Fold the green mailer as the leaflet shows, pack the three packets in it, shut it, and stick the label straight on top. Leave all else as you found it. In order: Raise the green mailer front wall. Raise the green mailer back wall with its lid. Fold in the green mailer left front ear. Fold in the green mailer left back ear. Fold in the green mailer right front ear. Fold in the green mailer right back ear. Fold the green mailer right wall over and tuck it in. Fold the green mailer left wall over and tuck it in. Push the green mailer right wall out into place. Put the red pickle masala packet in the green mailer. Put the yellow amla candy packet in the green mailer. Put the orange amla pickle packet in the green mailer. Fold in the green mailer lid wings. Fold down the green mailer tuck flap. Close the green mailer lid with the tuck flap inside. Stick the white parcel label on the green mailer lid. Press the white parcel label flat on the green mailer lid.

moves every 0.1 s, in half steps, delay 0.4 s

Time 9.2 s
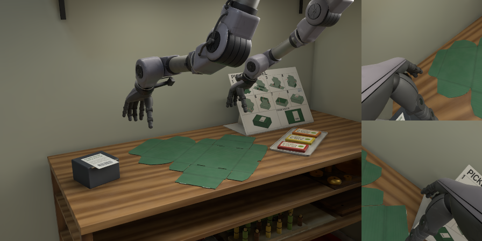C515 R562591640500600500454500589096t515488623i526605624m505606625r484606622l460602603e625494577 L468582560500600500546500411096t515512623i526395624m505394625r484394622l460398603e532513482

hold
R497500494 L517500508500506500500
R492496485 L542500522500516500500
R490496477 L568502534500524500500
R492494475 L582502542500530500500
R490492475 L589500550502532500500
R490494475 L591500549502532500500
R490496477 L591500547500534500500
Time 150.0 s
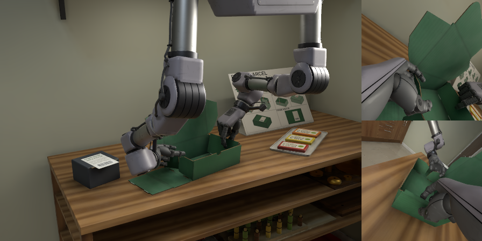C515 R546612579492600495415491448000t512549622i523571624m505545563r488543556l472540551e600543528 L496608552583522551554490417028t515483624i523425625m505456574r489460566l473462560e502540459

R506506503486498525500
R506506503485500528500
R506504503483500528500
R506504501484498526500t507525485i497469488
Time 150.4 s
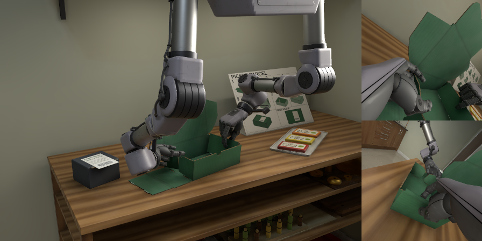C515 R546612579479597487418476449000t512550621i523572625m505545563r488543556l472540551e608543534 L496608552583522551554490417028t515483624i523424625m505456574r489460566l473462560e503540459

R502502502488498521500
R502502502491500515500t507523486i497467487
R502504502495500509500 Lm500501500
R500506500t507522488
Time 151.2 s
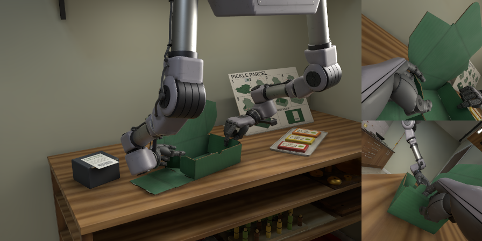C515 R547613579455585473427448456000t512552620i523573625m505545563r488543556l472540551e616543546 L496608552583522551554490417027t515483624i523425625m505457574r489460566l473462560e503540459

R496506496514498477500
R495506494516500474500t507520489
R495508494514500477500
R495510494510500481500
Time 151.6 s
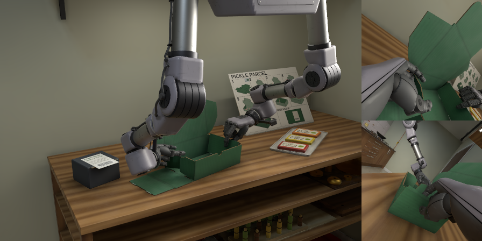C515 R547614580459588475425452454000t512553620i523574625m505545563r488543556l472540551e615543544 L496608552583522551554490417027t515483624i523425626m505457574r489460566l473462560e502540459

Rt506523486i497468488
R498514496503498494500
hold
Lm500500501
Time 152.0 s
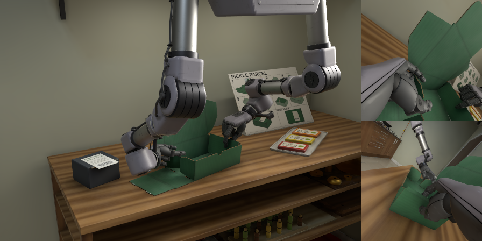C515 R547613580473595483419468450000t513553620i523573625m505544561r488543556l472540551e612543537 L496608552583522552554490417027t515483624i523425626m505457574r489460566l473462560e502540459

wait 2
R496514496507500487500
R493514495512500479500 Lm500499500
R493516493515500472500
R491518493517500468500
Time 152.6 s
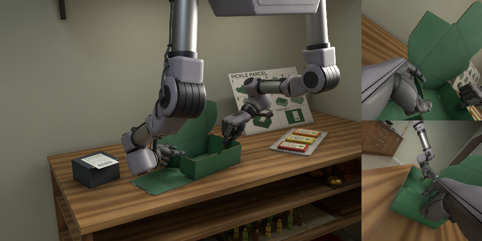C515 R547613580473595484419469450000t513553620i523573625m505544561r488543556l472540551e611543537 L496608552583522552554490417027t515483624i523425626m505457575r489460566l473462560e502540459

R493520493515500470500
R493522495512498477500
R495524494506498483500
hold
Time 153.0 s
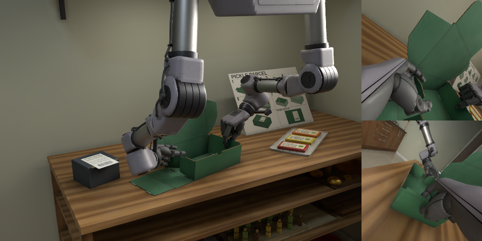C515 R547612580484598492416482448000t513553620i523573625m505543559r488543556l472540551e604543530 L497608552583522552554490417028t515483624i523425626m505456574r489460566l473462560e502540459

hold
hold
R498518496500500496500t506522487i498472490 Lm500501500
R498512496496500500500t505518490i498475492
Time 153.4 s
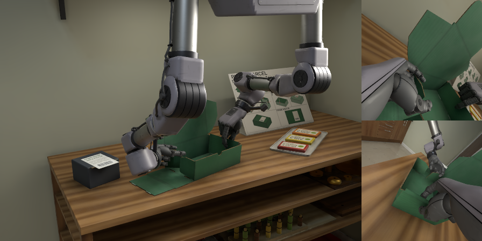C515 R547612580493600497415493447000t513553620i523572625m505542557r488543556l472540551e600542527 L497608552583522552554490417028t515483624i523425626m505456574r489460566l473462560e502540459

R500508498494500505500t505516492i498478494
R500508498491500511500t505515493i499480495
R504508500488498517500t505515493i499483496
R504506502486498521500t505515493i499485496
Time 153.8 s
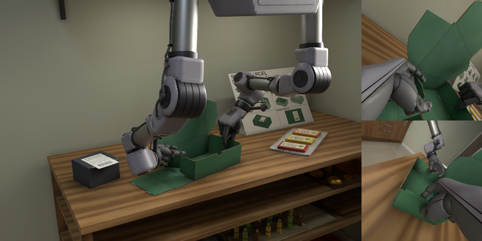C515 R546612580491600496415490448000t513552621i523572625m505543558r488543556l472540551e602543529 L496608552583522552555490417027t515483624i523425626m505457574r489460566l473462560e502540459

R504506500488500519500
R504506500491500515500t505514493i499485496 Lm500499500
R502508500495500509500t505513494
R502512500
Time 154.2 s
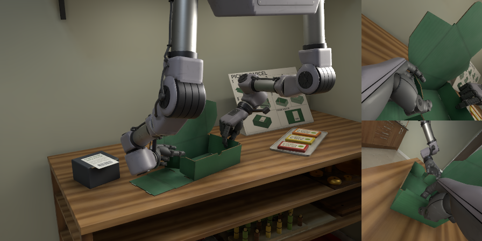C515 R546612579480597488418477448000t513550622i523571625m505545563r488543556l472540551e609543535 L496608552583522551554490417027t515483624i523425626m505457574r489460566l473462560e502540459

R500514498500500498500t504511495
R500514496503500494500
R498516496507500487500
R495516494512500479500i499484496
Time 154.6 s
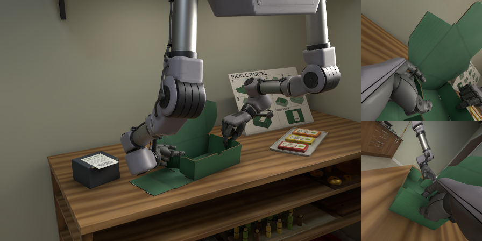C515 R546613579471594482420466450000t513552621i523573625m505545563r488543556l472540551e612543538 L496608552583522551554490417027t515483624i523425626m505456574r489460566l473462560e503540459

R495520492515500472500
R493524493517500468500
R493528493515500470500
R495532492512500475500
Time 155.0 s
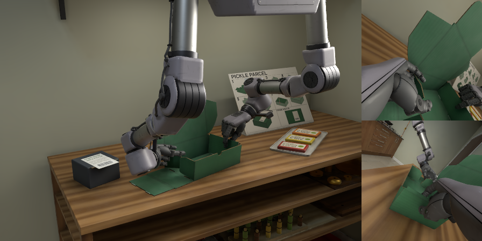C515 R547613580475596485419471449000t514553620i523573625m505545562r488543556l472540551e609543535 L496608552583522552554490417027t515483624i523425626m505456574r489460566l473462560e502540459

R495532494506502481500
R497534494503502486500 Lm500501500
hold
hold
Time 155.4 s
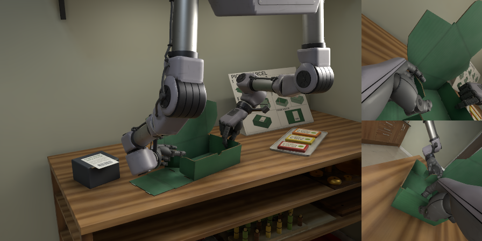C515 R546612580490599496416490447000t514553621i523571625m505543559r488543556l472540551e601542528 L497608552583522552554490417027t515483624i523425626m505456574r489460566l473462560e502540459

hold
hold
R498526496497500494500t504520490i498476492 Lm500499500
R500520496496500496500t505525486i497470489
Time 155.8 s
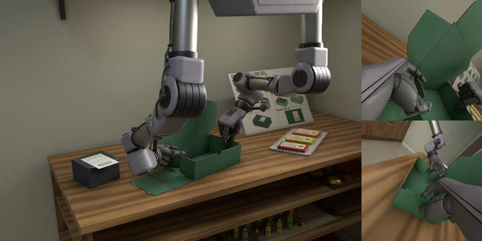C515 R546612580493600498416493447000t514552621i523571625m505543559r488543556l472540551e600542527 L497608552583522552554490417027t515483624i523425626m505457574r489460566l473462560e502540459

R500512496496502498500t506526485
R500506496494502503500i498470488
R500506496491500509500t506526485 Lm500500501
R502506500489498515500
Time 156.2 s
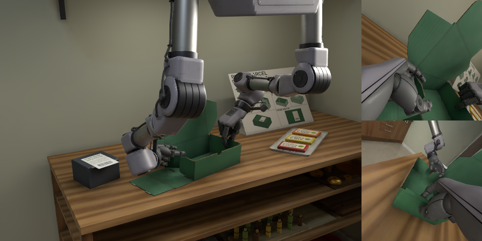C515 R546612580491600496416491447000t514553621i523570624m505543559r488543556l472540551e601543528 L497608552583522551554490417027t515483624i523425626m505457574r489460566l473462560e502540459

R506506501486498521500
R506504501481500528500
R506504501479500532500
R504502504481500532500
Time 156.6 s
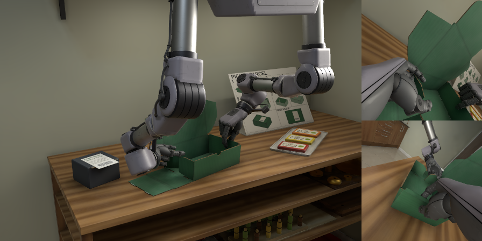C515 R546612579483598490417480448000t513553621i523570625m505545560r488543556l472540551e606543532 L496608552583522552555490417027t515483624i523425626m505456575r489460566l473462560e502540459

R504502504484500526500
R502502502490498517500
R502504500493498511500 Li500500499
R500506500 Lm500500499
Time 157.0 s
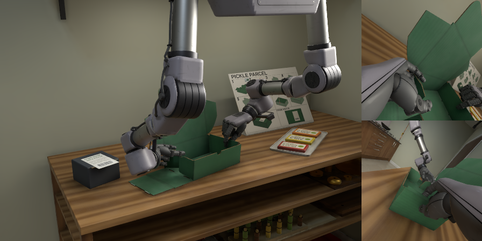C515 R546613579462590477423456453000t513555621i523571625m505545561r488543556l472540551e615543542 L496608552583522552555490417027t515483624i523425626m505457575r489460566l473462560e503540459

R500508500
R500508500500498502500 Li500498500
R498506498504498496500
R498504496507498485500t507523486i497467487 Li500498500
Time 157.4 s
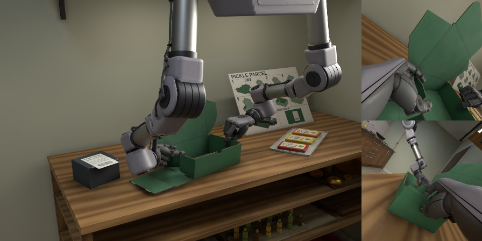C515 R547613579456586473427448455000t513555621i523572625m505545561r488543556l472540551e616543546 L496608552583523552554490417027t515483624i523426625m505457575r489460566l473462560e503540459

R496504496510498479500 Li500498500
R496506496512498477500 Lm500500501
R495506494512498479500
R495508494511500485500 Li500499501
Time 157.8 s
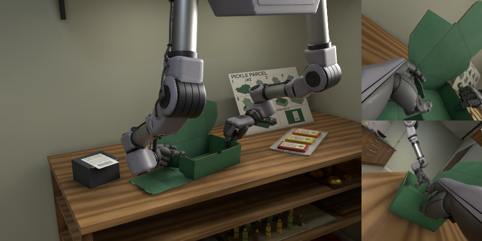C515 R547614580461589476424454453000t513556620i523572625m505545561r488543556l472540551e615543544 L496608552583523552555490417027t515483624i523425625m505457574r489460566l473462560e503540459

R498510496505500489500 Lm500499500
Li500501500
Rt506521487i497467486
hold
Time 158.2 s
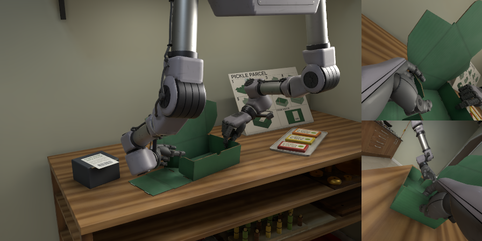C515 R546613580473595484419469450000t514556620i523572625m505545561r488543556l472540551e611543537 L496608552583522552555490417028t515483624i523423625m505457574r489460566l473462560e502540459

hold
R498512496505500493500t506517490i498472490
R497514494509500487500t505514493i498475492
R495516494512498477500t504514493i498478493 Lm500500501
R493520493515498470500t503512494i498479494
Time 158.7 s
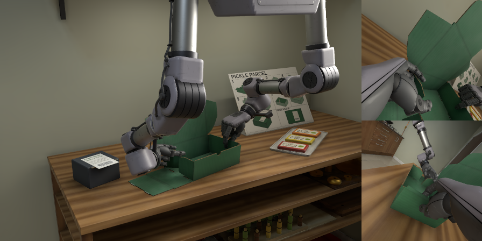C515 R546613580474595484419470450000t514556620i523571625m505545561r488543556l472540551e611543537 L496608552583522552555490417028t515483624i523424625m505456574r489460566l473462560e502540459

R493524493515500470500i498480494
R495528492514500475500t503511495i498481495
R495530492508500481500t503510495
Ri499482495
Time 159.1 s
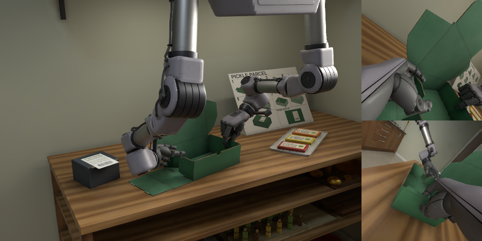C515 R546613580483598490417481448000t514555620i523572625m505544560r488543556l472540551e605543532 L496608552583522552555490417028t515483624i523424625m505456575r489460566l473462560e502540459

hold
Lm500501500
Rt502510495 Lm500501499
hold
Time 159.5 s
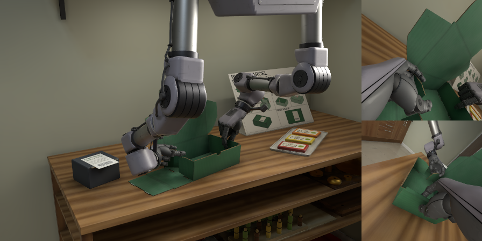C515 R546612580493600497415493447000t515555621i523572625m505543558r488543556l472540551e600542528 L497608552583522552554490417028t515483624i523424625m505456575r489460566l473462560e502540459

hold
hold
Lm500499500
L496498496t500502500i500498500
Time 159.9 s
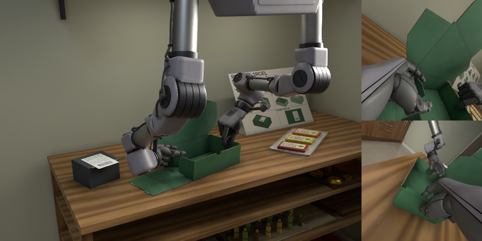C515 R546612580493600497415492447000t515555621i523572625m505543558r488543556l472540551e600543528 L497608552583522552555490417027t515483624i523424625m505457574r489460566l473462560e502540459

L495490490t500506500i500495500
L496482482t500509500i501491500
L498480478500498500500t500511500i501490500m500500501
Ri498483496 L498482478500496500500i501492500
L500486476500490500500
